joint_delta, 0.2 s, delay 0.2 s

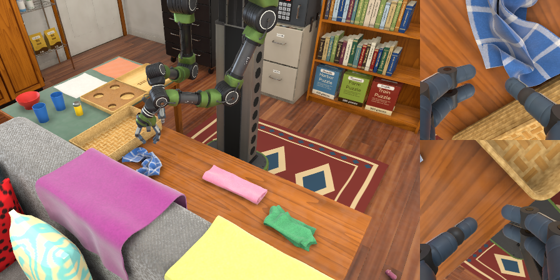R joints -12 -7 127 23 -86 149, 431 -104 118, 0 0 -100, -66 -75 0, 26, tips 0 -22 145, 12 21 146, -12 21 147. L joints -28 19 89 10 -69 165, 572 -62 86, 0 0 -100, 73 -68 0, 31, tips 0 25 145, 12 -23 146, -12 -24 147. Torso joints 539. Base. Camera 1440 944 1065, -64 -48 -61, -59 81 -2

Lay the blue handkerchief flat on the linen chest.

R500500500500500500501t500500500i500500500m500500500 L502485422488598509505t500502500i500497500m500497500 B500500500
